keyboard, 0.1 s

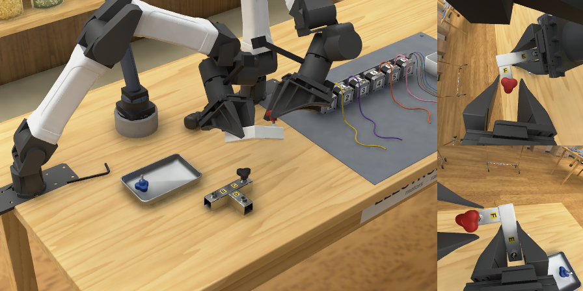R 68 842 1169, 26 45 -85, -82 -36 -44, 25. L 117 816 1199, -40 62 -68, -21 66 73, 40. Camera 986, 1 60 80, 100 -2 0

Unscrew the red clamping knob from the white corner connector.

R> x10 L> d1 i1 e10 l9
